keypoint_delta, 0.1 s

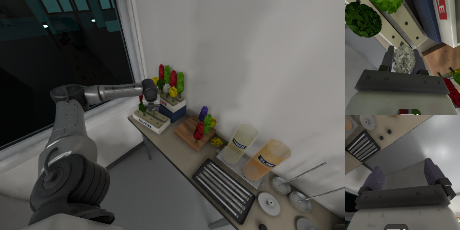R 439 296 -107, 0 100 0, 41 0 -91, 94. L -119 522 581, 0 98 21, 100 0 2, 39. Base. Head 66 45. Camera 697, 0 71 71, 100 0 0

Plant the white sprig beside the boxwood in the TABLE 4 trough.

R500500500 L478507504487500505502500495 B500500500
